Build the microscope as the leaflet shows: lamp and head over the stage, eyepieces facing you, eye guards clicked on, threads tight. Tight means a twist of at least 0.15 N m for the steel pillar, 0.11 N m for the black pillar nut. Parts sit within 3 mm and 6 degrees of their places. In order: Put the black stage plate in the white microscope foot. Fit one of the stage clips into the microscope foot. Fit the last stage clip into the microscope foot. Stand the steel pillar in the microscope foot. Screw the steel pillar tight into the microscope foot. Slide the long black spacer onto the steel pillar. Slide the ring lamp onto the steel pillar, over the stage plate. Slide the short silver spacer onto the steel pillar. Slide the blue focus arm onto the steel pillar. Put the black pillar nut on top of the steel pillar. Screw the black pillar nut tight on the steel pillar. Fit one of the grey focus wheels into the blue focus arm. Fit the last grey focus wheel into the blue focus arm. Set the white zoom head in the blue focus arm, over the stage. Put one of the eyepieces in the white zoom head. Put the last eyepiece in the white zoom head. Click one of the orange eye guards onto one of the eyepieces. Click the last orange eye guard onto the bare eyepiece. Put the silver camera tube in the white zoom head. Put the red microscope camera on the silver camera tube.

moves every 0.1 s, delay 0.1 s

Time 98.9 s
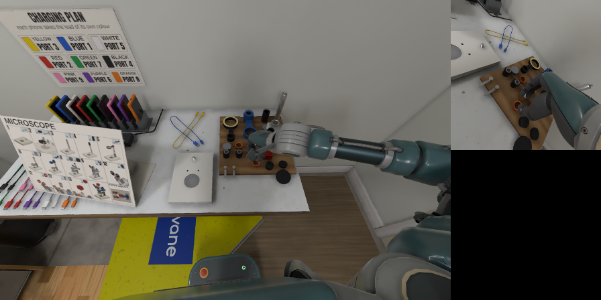C555 R532629336499600499459501591018t515530624i524561626m506565625r490540566l478539560e617566282 E494555

Rt500504500i500493499m500495500
Rt500504500i500494500m500495500
Rt500504500i500496500m500495500
Rt500504500i500496500m500495500
Rt500504500m500495500
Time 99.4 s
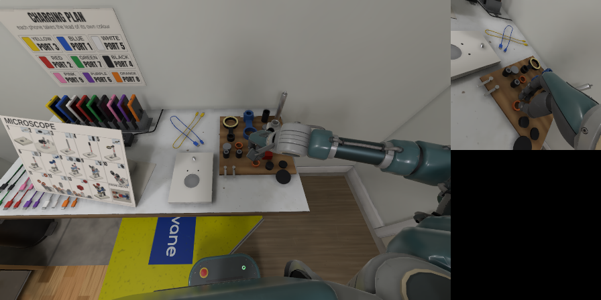C555 R533629336499600499459501591003t515536624i524552626m506556626r490540566l478539560e617566282 E494555

R499500501t500498500i500508500m500504500
R500495500500499500500t500491500i501516501m500511500
R502491499501496500500t500485500i500518500m500516500
R507492496502491500500t500483500i500518500m500517500
R513495494503485499500t500482500i499517499m500517500
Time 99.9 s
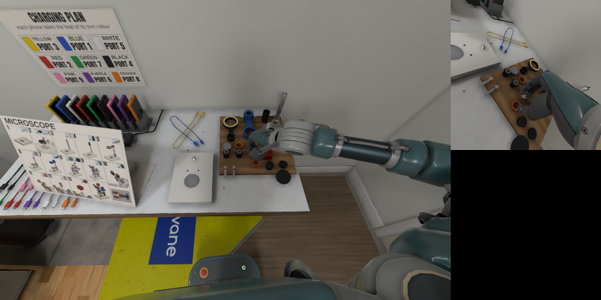C555 R534626335499600501452499588032t515524625i524570626m506571626r490540566l478539560e619564279 E494555

R518499492504479499500t500482500i500517500m500517500
R520503490505476499500t500482500i500517500m500517500
R522507489506475498500t500487500i500512500m500512500
R523510490506474498500
R523513490505473497500
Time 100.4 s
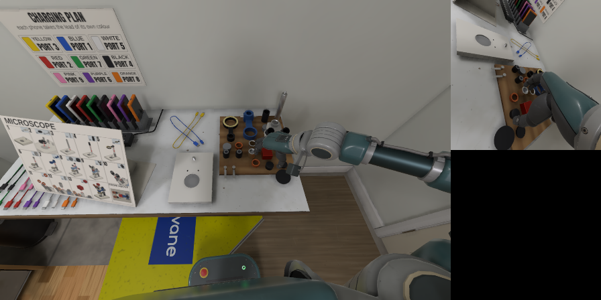C555 R546628330500599510420494559078t515500625i524593626m506593626r490540566l478539560e626558263 E494555

R523515490506473496500
R522517490506473496500
R522518491506474496500
R519519493505476495500
R516519494505478495500
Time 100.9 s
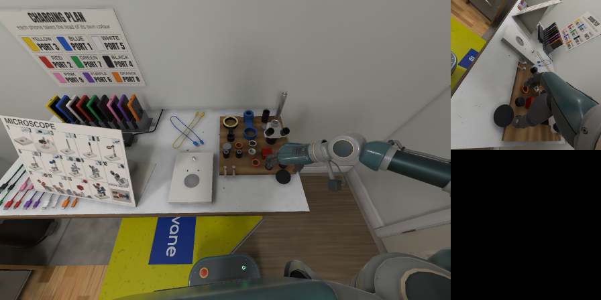C555 R558635326499598520402496519079t515499625i524594626m506594626r490540566l478539560e627557257 E494555

R513519496504482496500
R510518498503486497500
R505515500502492497500
R501511501501496498500
hold
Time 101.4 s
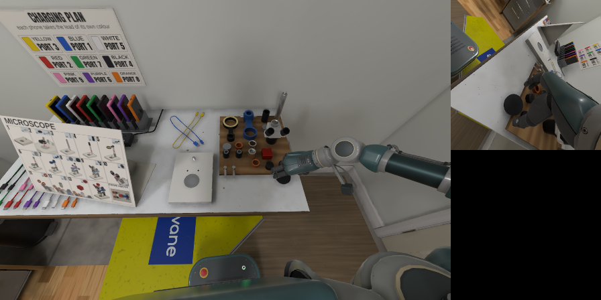C555 R563643324499597526400501493079t515499625i524594626m506594626r490540566l478539560e627558258 E494555

R499502501
hold
hold
R498508503t500502500i500498500m500497500
R498516505t500504500i500496500m500495500
R499521506i500496500
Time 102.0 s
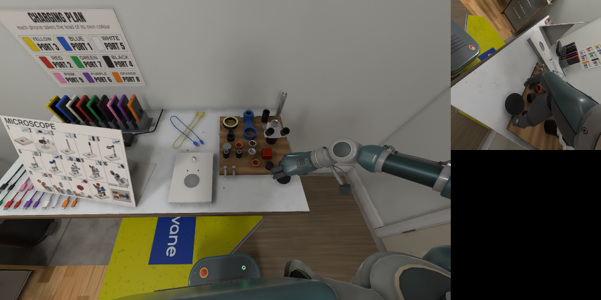C555 R563646325500597526400501493077t515500625i524593626m506592626r490540566l478539560e627559260 E494555

R499521507500500499500t500504500i500496500m500495500
R498518505t500504500i500496500m500495500
R498514504t500504500i500496500m500495500
R499508503t500504500i500496500m500495500
Rt500504500i500496500m500495500
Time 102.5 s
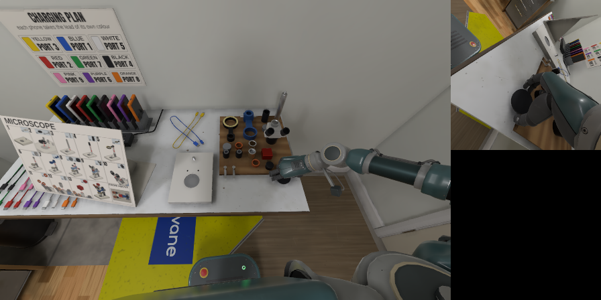C555 R563655327500597526400502493063t515507625i524586626m506584626r490540566l478539560e625563265 E494555

Rt500504500i500495500m500495500
Rt500504500m500495500
R499502500t500499500i500495500m500499500
Ri500495500
hold
Ri500495500
hold
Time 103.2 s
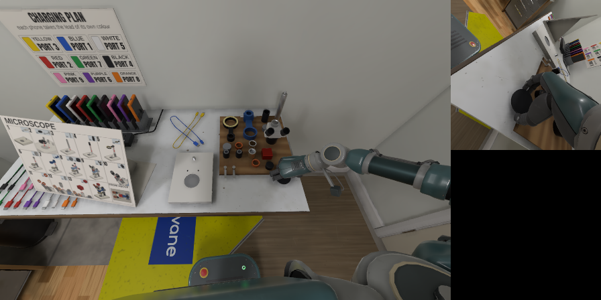C555 R563655327500597526400502493057t515508625i523580626m506580626r490540566l478539560e625563265 E494555

Ri500499500
Rt500505500i500499500m500497499l501500499
Rt500510500i500496500m500495499r500500497l501500498
Rt500513499i500494499m500494498l501500497
Rt500511499m500494499r500500497
Rt500512499i500492499m500493499r500500497l501500497
Rr500500497
Rr500500497l500500498
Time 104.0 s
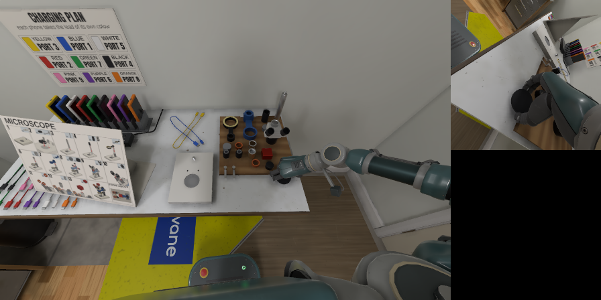C555 R563655327500597526400502493053t515510624i523579625m506578625r490540562l479539556e625563265 E494555

R499500501r500500497l500500498
R496493501
R490484501500501500500t501512499i499494499r500501498l500501498
R473478502498506501500e501491502
R456477503496511502500
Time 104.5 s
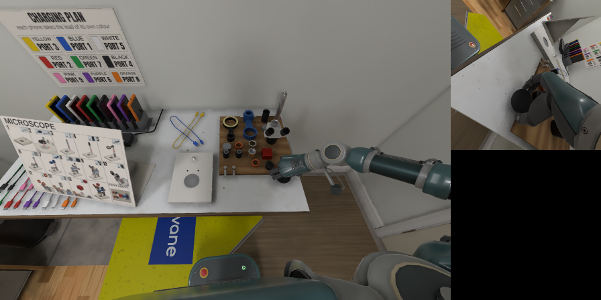C555 R561650327500597526400502494053t515510624i523578625m506578625r491540558l479540553e625561265 E494555

R444481503495514503500i500494500r499501499l500501499
R440487502495515503500
R439490502495515503500
R439492501494515503500r500501499l500501499e482517530
R438494501494516503500
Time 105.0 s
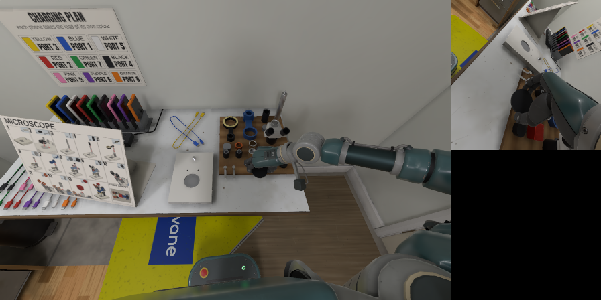C555 R531642328501599517402498520053t515510624i524579626m506578625r490541557l478541551e617566282 E494555

R435496502495517503500
R432498503495518502500
R432501503494518502500
R437504503495517501500
R445507503495516501500e453524525
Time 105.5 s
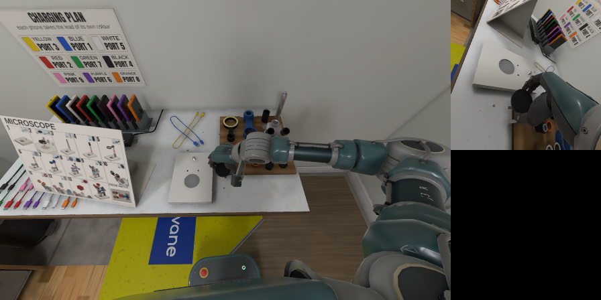C555 R496640329501600506413498550053t515510624i524579626m506578625r490542556l478542551e593584302 E494555

R458510502496513501500
R474513501498508500500
R487511501499504500500
R495506501
hold
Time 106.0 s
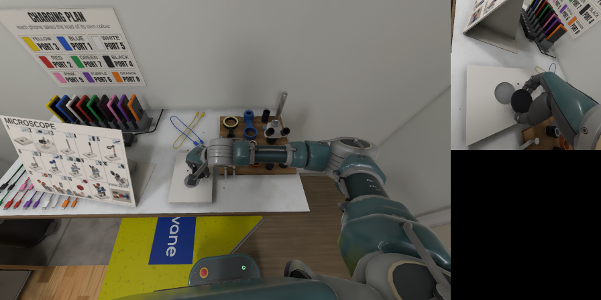C555 R480644329500600500423500564053t515510624i524579626m506578625r490542556l478542551e580590307 E494555

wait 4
R499502501
hold
hold
hold
R493504496
R487506491
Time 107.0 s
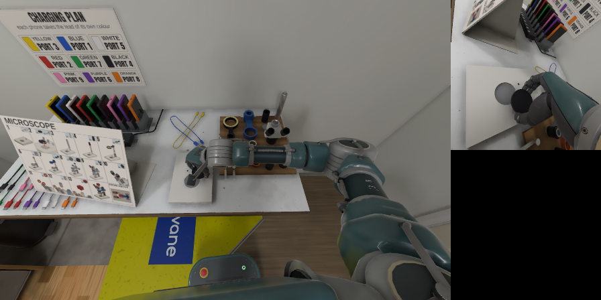C555 R480645329500600500423500563053t515510624i524579626m506578625r490542556l478542551e579591307 E494555

R484507489
R484508490
R487512492
R491514495500500501500
R495510498
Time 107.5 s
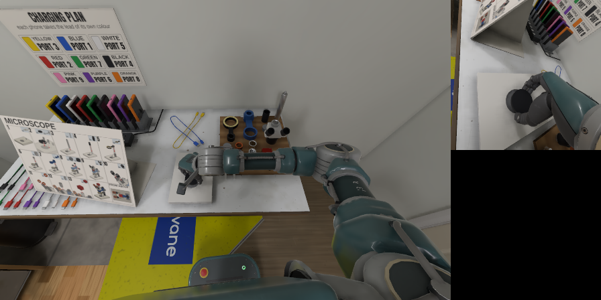C555 R473649324500600500423500563053t515510624i524579626m506578625r490542556l478542551e573596307 E494555

hold
Rt503513499i499494499r500501500
hold
Rt502510499i499495499m500496499
Rt500503500i500498500m500499500
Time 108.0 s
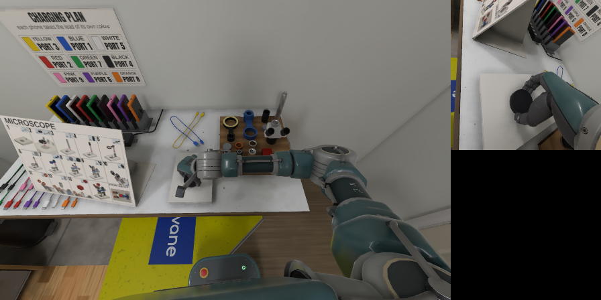C555 R472650324499600500423499563053t516510624i523578625m506577625r490543556l478542551e573597306 E494555

Rt499499500i501500500m500501500r500499500
Rt499499500i500501500m500502500
Rt499498500i500502500m500502500
Rt500497500i500503500m500503500
Rt500494500i500507500m500508500r500500501l500499501
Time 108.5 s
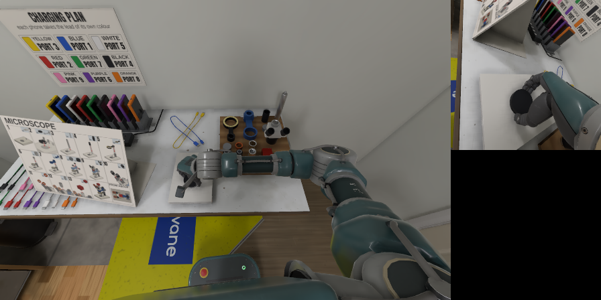C555 R472650324499600500423499563057t515508624i524581625m506579625r490542556l478542551e573597306 E494555

Rt500493500i500507500m500510500r500499502
Rm500509500r500499506l501498505
Rt500496500m501506500r500499505l501499504
R500501501m501504500l501498504
R500496501t500504500i500498500m500499500r500500505l500499505
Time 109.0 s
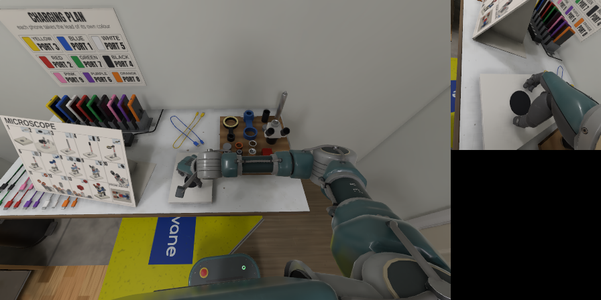C555 R472650323499600500423499563073t515501624i524588625m506590625r490541562l479540555e573597306 E494555

R500489501t501519500i499492500m500491500r500500502l500500502
R500487501t502534497i499485499m499483498r500500499l500501499
R499489500t500498500i500503500m500500501r500500501l500500501
R499494501m500506501l500500502
hold
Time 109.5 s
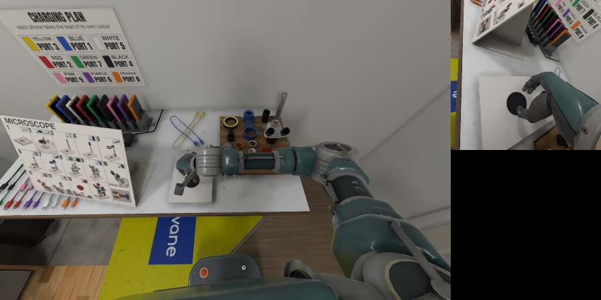C555 R472645323499600500423499563041t516523624i523578625m506580625r490541564l479539557e574595307 E494555

R499502501
hold
R499501501t500504500i500497500m500497500
R502493502t500510500i500492500m500491500e506490503
R508484504t500512500i500488500m500488500
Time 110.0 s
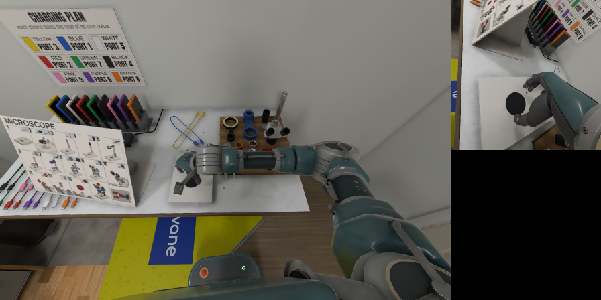C555 R473643324499600500423499563059t515510625i524584625m506584626r490541566l478539559e574593308 E494555

R522480510499498499500t500511500i500488500m500488500
R537480517499497499500t500510500i500490500m500494500
R549486521500496500500t500502500i500495500m500494500
R553495522499496500500t500503500i500497500
R547505520499497500500t500504499i500497499m500497499
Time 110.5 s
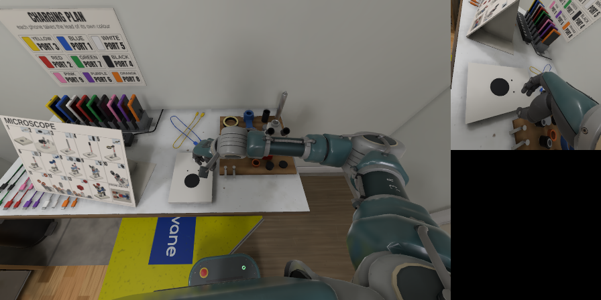C555 R494634332500600500419500559034t515521625i524570625m506570626r490541566l478539559e593581303 E494555

R537512517500498500500t501516496i499492498m500493497r500500498l501500498
R523516511500498500500t500502500i500499500m500499500r499500500l501500500e519492486
R511516506t499496501i500503501m500502501r500500501
R503510502l500500501
R500505501
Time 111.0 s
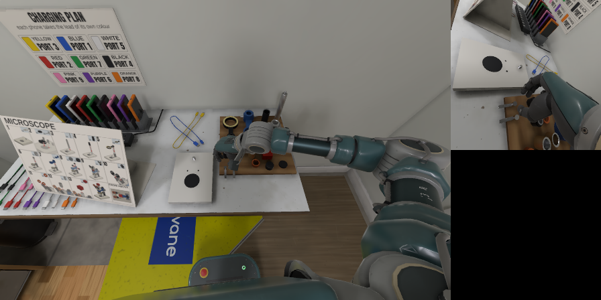C555 R505640337500600500418500557028t515526624i523569625m506569625r490541566l479539559e601579297 E494555

Rt500499500
hold
R499503500t500504500i500497500m500497500
R499508500t500505500i500495500m500495500
R498515500499499499500t500505500i500495500m500495500
R498520501t500504500i500495500m500495500
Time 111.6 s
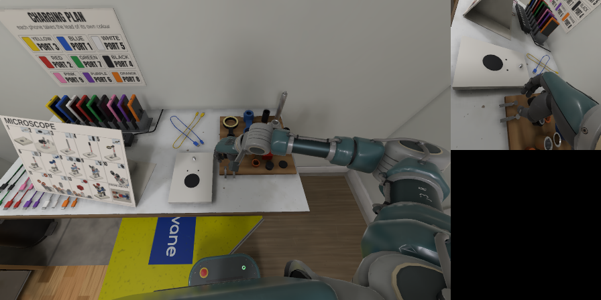C555 R506642337500600500418500557023t515528624i523566625m506566625r490541566l479539560e601580297 E494555

R499522501t500504500i500495500m500495500
R500520500t500504500i500495500m500495500
R499515501t500504500i500495500m500495500
R499509501t500504500i500494500m500495500
Rt500504500i500494500m500495500
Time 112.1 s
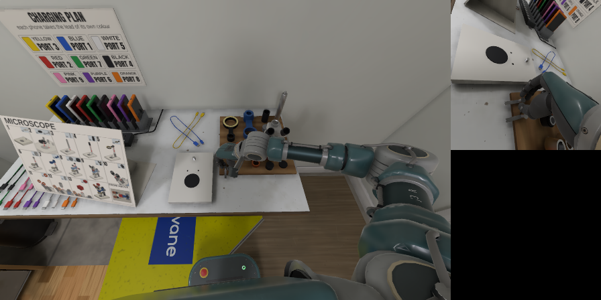C555 R506651336500600499417501556009t515534624i523558626m506558625r490541566l479539560e599584296 E494555

Rt500501500i500494500m500495500
Rt500504499i500498499m500499499
Rt501509497i499497498m500498498r500500498l500500498
Rt501514495i499496497m500496497r500500497
Rt501512496l501500497
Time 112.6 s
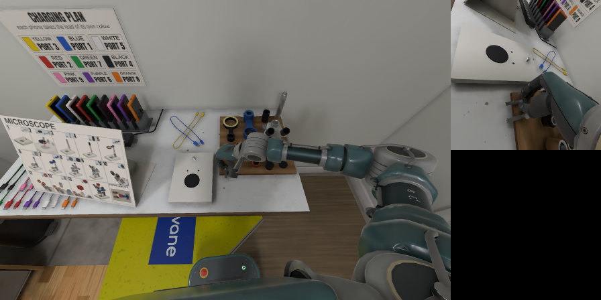C555 R506651337500600499417501556005t515535624i524555626m506556625r490541565l479539558e599584296 E494555

Ri498493498m499494498r500500497
Ri498493498m499493497r500500497l501501498
Rt501510497l500500498
R498500500m500494497r499500497l500500498
R498494501
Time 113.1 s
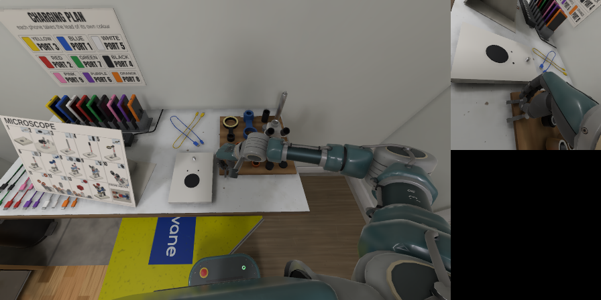C555 R506651337500600499417501556004t515536624i524555626m506555625r491541561l479540555e599584296 E494555

R498486501r500501497l500501498
R493479500
R484476499500500500500
R467478498501500500500r499501498l500501498
R451483496e469503524
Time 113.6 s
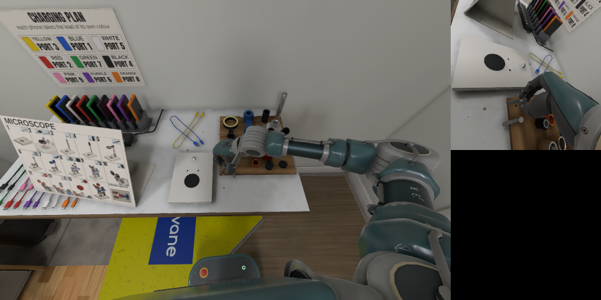C555 R501641336500600500417500556004t515536624i524555626m506555625r490541558l479541552e596582301 E494555

R441491496501499500500e458506527
R440500496
R448509496501500500500
R459514497
R474516498501500501500
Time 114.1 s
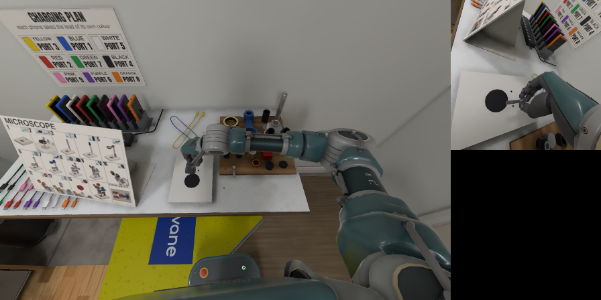C555 R472640334500600501417500556004t515536624i524555626m506555625r490542556l478541551e572589312 E494555

R487515499
R496510500
R498505501
hold
hold
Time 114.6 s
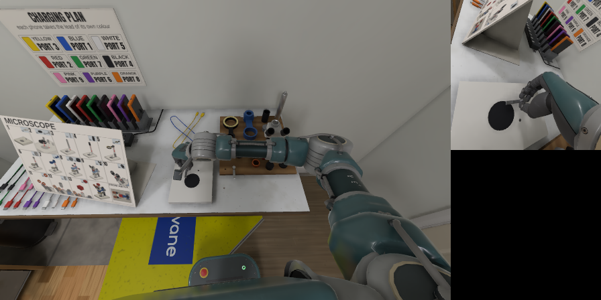C555 R467644333499600502417498556004t515536624i524555626m506555625r490542556l478541551e569591311 E494555

R499505501
R499509501
R499509501
R498507501
hold
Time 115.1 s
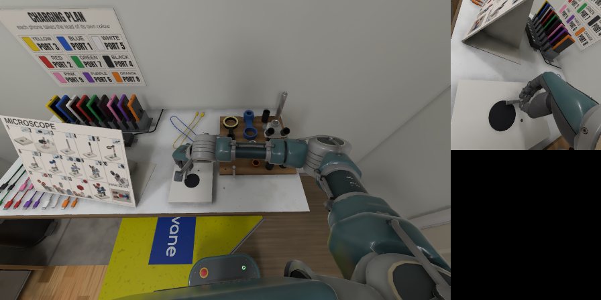C555 R467647334499600502417498556004t515536624i524555626m506555625r490542556l478541551e568593311 E494555

hold
R500502501
hold
hold
R499505500501500501500
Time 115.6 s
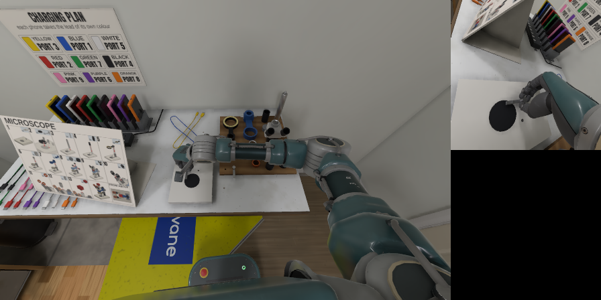C555 R467647334499600502417498556004t515536624i524555626m506555625r490542556l478541551e569593310 E494555

R499508500
R499508500
R499506501
R499504501
hold
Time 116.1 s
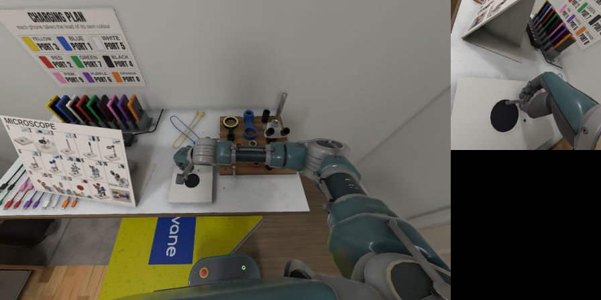C555 R467650334498600503417497556005t515535624i524555626m506555625r490542556l478541551e569595310 E494555

hold
R499503501t501505499i499497499m500497499
Rt500499500i500499500m500499500
Ri500501500m500501500
R499502501t500499500i500502500m500502500
R500493500t500499500i500503500m500503500
R502481500500499500500t500497500i500503500m500503500e509486505
R513472501500495500500t500492500i500510500m500510500r500499504l500500502e521476505
R528471502500491499500t500490500i500511500m500511500l500499503e535470500
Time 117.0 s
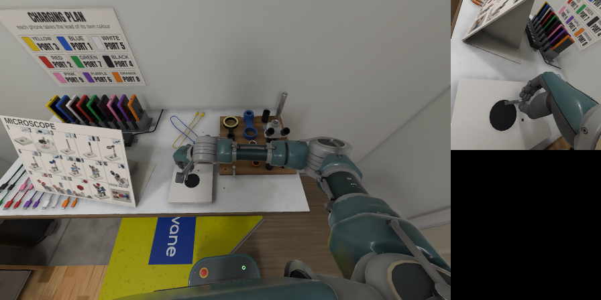C555 R468644333498600503416497554012t515532624i524559626m506559625r490542556l478541551e572589311 E494555

R545477504499487499500t500493500r500499507l501498506
R557485506498483499500
R564492507498480499500r500500504l500500503
R563498506498480499500l500500502
R555506506498482499500r500500502
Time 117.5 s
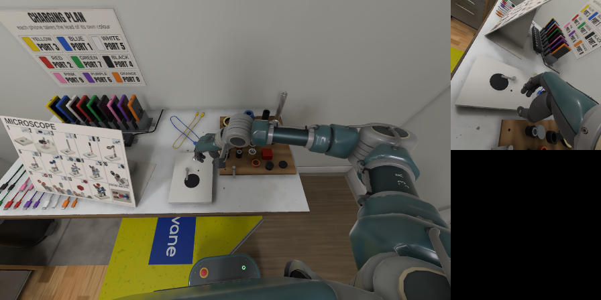C555 R496634335499600501404499528031t515524624i524570626m506569625r490540564l478540558e597574302 E494555

R545512505498485499500
R529515504498490499500l501500501
R515515502499494500500
R505511501
hold
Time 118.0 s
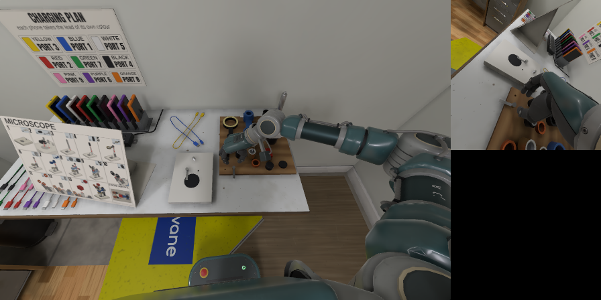C555 R514640336499600499400499508031t515524624i524570626m506569625r490540566l479539559e604574296 E494555

hold
R499501501
R499502501t500503500i500495500m500497500
R499508501t500505500i500493500m500495500
R499515500t500505500i500493500m500495500
R499521500t500504500i500493500m500495500
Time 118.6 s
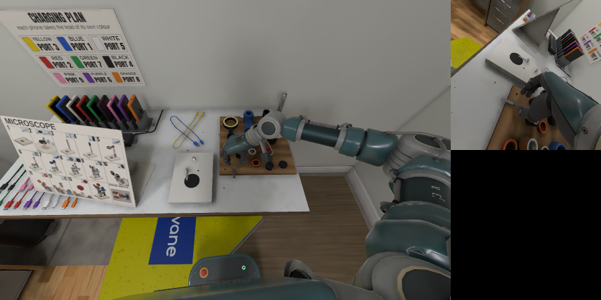C555 R514641337499600499400500508025t515526624i524565626m506567625r490540566l479539559e604575296 E494555

R499522501t500504500i500493500m500495500
R499520501500500499500t500504500i500493499m500495500
R498515501t500504500i500493499m500494500e500501500
R498508500t500504500i500494500m500494500
R499503501t500504500m500494500
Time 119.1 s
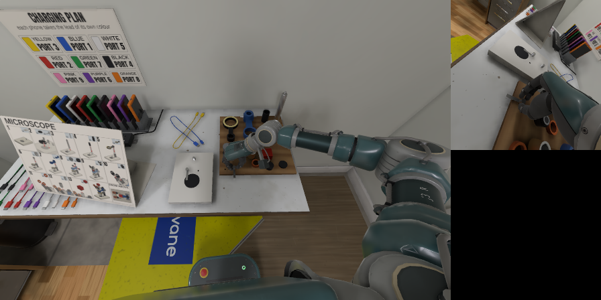C555 R514651336500600499400500508009t515533624i524555625m506559626r490540566l479539559e602578297 E494555

Rt500502499i499499499m500499499
Rt500506498i499498498m500498498r500500499l500500499
Rt501511497i499497498m500496497r500500497l500500497
Rt501510497
Rt500507498i499497499r500500497l501500497
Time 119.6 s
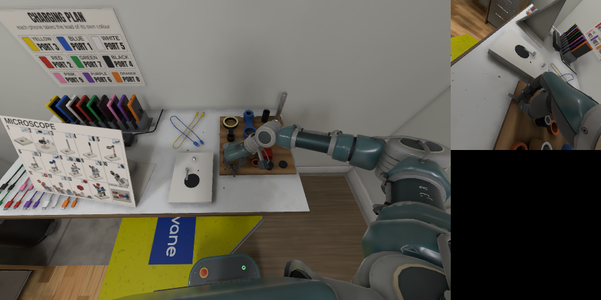C555 R514651337500600499400500508004t515535624i524552625m507557625r490540564l479539557e602578297 E494555

Rt500506498r500500497
Rl501501498
Rr500500497l500500498
R499500500
R499494500r500501497l500500498
